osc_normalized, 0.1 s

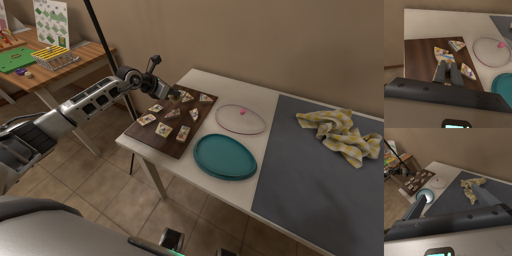R 325 -406 385, 75 49 -44, 54 -84 0, 110. L 592 237 103, 66 -42 -62, -54 -84 0, 14. Base. Head 17 49. Camera 114 23 476, 62 19 -76, 29 -96 0

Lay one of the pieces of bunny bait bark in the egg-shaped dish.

[0.000, 0.000, 0.000, 0.000, 0.000, 0.000, -1.00, -0.075, -0.067, -0.001, 0.003, 0.000, -0.116, 0.83, 0.000, 0.000, 0.000, 0.000, 0.000]
